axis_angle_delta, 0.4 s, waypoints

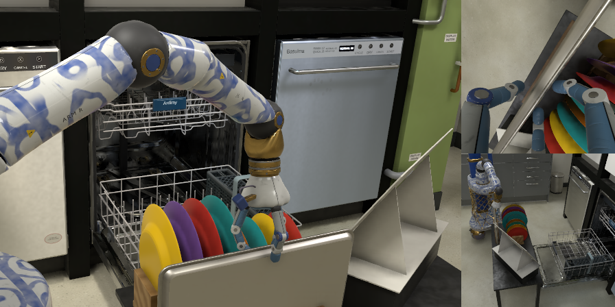R 640 -64 686, -7 -21 -98, 28 93 -22, 47, tips 0 -31 147, 28 16 146, -27 16 146. Base. Camera -130 -716 1264, 66 66 -36, 72 -69 6

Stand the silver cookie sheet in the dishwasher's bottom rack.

position: -0.2 -0.8 -1.5; rotation: 0.00 -1.00 -0.03 0.1; gripper: 3.3; thumb: 0.0 0.8 0.0; index: -0.6 -0.4 0.0; middle: 0.6 -0.4 0.0
